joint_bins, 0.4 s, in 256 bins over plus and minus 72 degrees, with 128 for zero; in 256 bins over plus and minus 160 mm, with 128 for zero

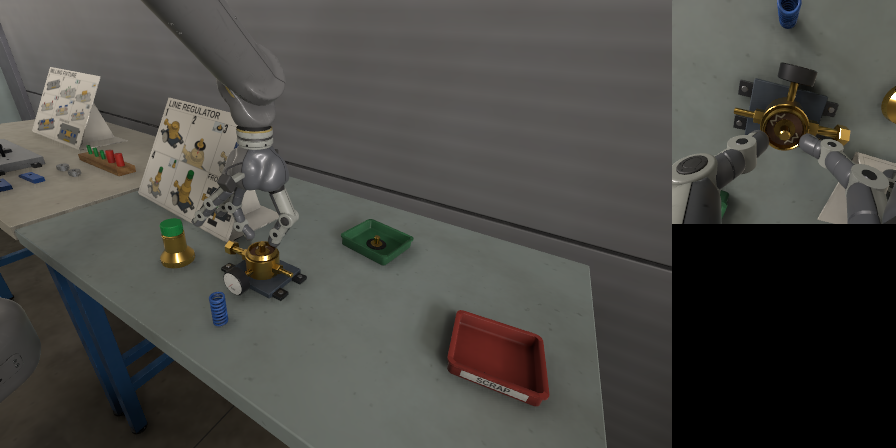R joints 72 24 48 115 -40 60 -108, 462 -245 103, 0 0 -100, 15 99 0, 33, tips 0 -29 176, 30 124 157, 0 27 178, -30 119 162. Torso joints 752. Base. Camera -55 -491 441, 86 16 -49, 21 -98 5

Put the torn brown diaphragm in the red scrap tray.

127 129 127 128 127 127 129 41 128 131 128 128 128 128 128 125 128 128 129 127 128 128 128 128
